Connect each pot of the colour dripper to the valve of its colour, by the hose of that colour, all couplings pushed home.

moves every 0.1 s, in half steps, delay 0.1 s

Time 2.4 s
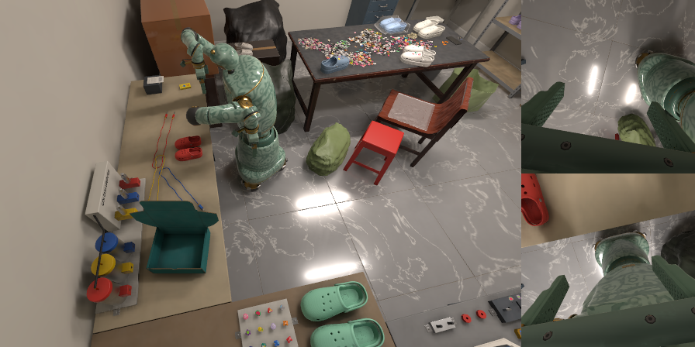C555 R415722556500600499477501597110e392683623 L488744457500600500477500597110e419705475

hold
R503496501 L503498501
R503490501e505490502 L503492501e502490504
R503482501e510480504 L503482501e503480507
R503474503e513470505 L503474501e505474511
R503468503e516464506 L503468501e505468513
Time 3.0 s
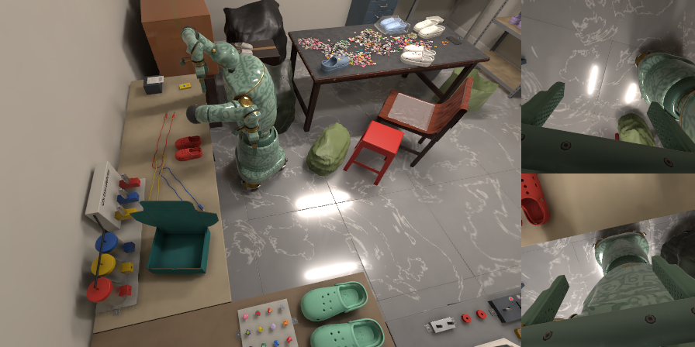C555 R415718556500600500477501597110e394679623 L488740457500600500477500597110e420702476

R503460501499500503500e518458506 L503462501499500503500e507462517
R502454499e521454504 L503454501e509456518
R503446501e524450505 L503448501e508452520
R503446501e524450505 L501448502e507454521
R501452502e521452504 L501450502e508456518
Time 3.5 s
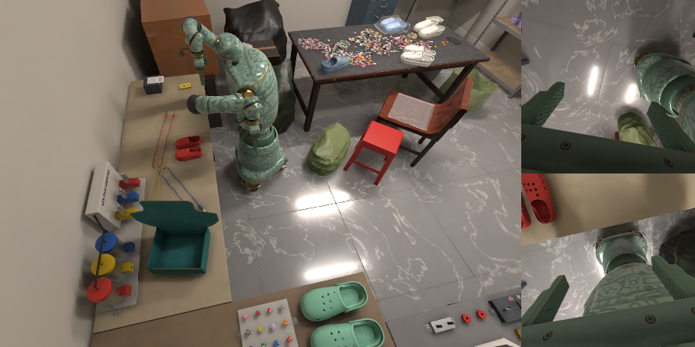C555 R416705557499600499477501597110e400667625 L488728457499600499477500597110e422690481

R500458500e519456503 L502456499e507460517
R500462500e514460503 L502462499e506464515
R502456499e517456504 L500458500e507460517
R503454501e519454503 L501454502e507458517
R501458502e517456504 L501456502e506460515
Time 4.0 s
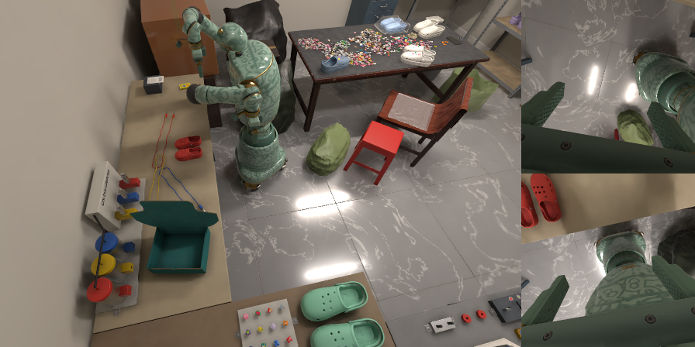C555 R416694556499600499477501597110e405655626 L488716457499600499477500597110e424679485

R500458500e516458502 L501458502e506462515
R500458500e516458502 L500458500e508462514
R501460502e514460503 L500460500e507462512
R501460502e512460502 L501460502e507464512
R500456500e513458501 L501458502e507460512
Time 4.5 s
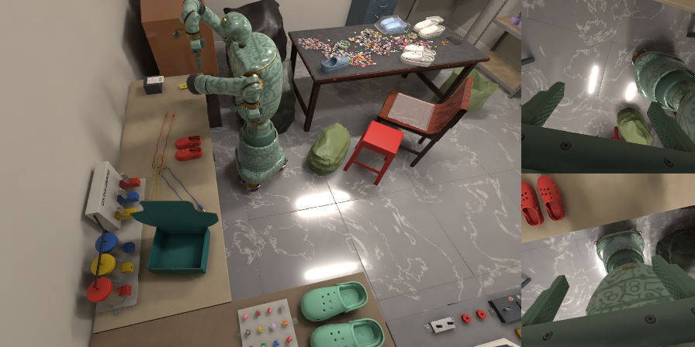C555 R416683557499600499477501597110e409644627 L488705457499600499477500597110e426668489

R500458500e513458501 L500458500e507460512
R500460500e513458501 L500460500e507462512
R500458500e513458501 L500458500e507462512
R500458500e513458501 L500458500e506462510
R501458502e513458501 L501456502e506460510
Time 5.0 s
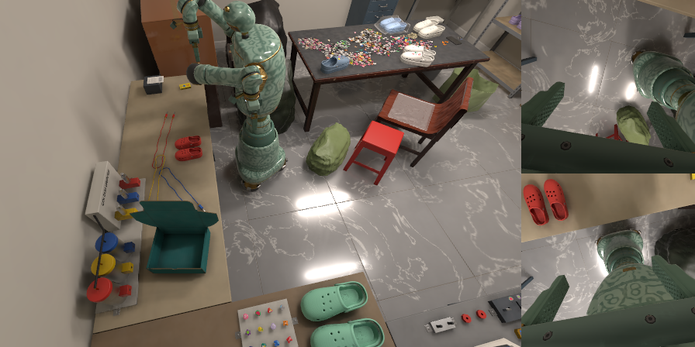C555 R416672556500600499477501597110e413632627 L488694457499600499477500597110e428658492

R501460502e511460500 L501460502e506462510
R500460500e511460500 L500460500e506462510
R500458500e511460500 L500458500e506462510
R500462500e509462501 L500460500e506464508
R501462502e511460500 L500460500502500499500e506462508
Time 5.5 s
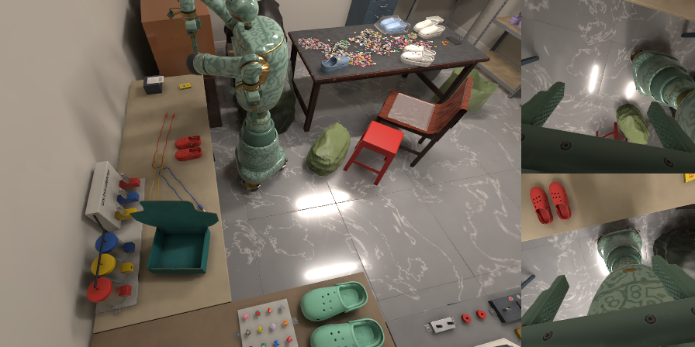C555 R416661556499600499477501597110e416621627 L488683457499600499477500597110e429648495

R500460500e511460500 L500460500e506462508
R500460500e508460499 L501460502e504462509
R500460500e508460499 L501460502e504462509
R498460501e508460499 L500460500e504462509
R501462502e506462500 L500460500e503464507
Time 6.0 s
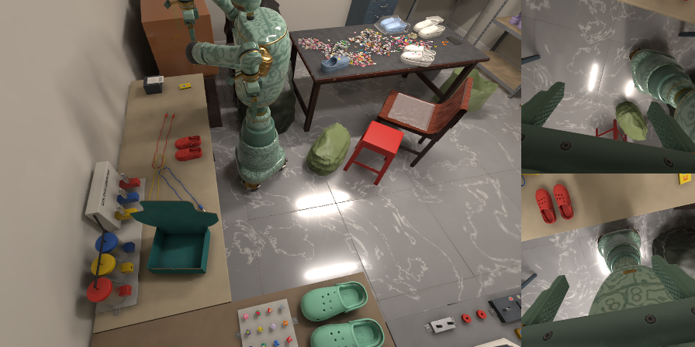C555 R415650556500600499477501597110e418611627 L488672457500600500477500597110e431637497

R500464500e506462500 L500462500e503466507
R500468500e504464498 L500468500499500498500e502470506
R500474500e500468500 L500476500e500474504
R498482501501500497500e500478500 L500482500e501482502
hold
